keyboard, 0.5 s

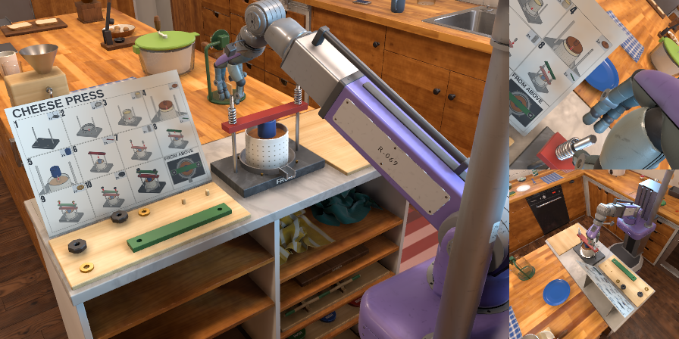R -72 458 1134, 1 100 -1, -68 1 73, 28, tips 15 26 122, 24 69 123, 7 69 123, -8 32 75, -18 32 67. Camera 698, -2 50 86, 100 3 0

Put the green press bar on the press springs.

> a25 f1 s50 e1 z21 thumb 0 -11 0 index 0 12 0 middle 0 11 1
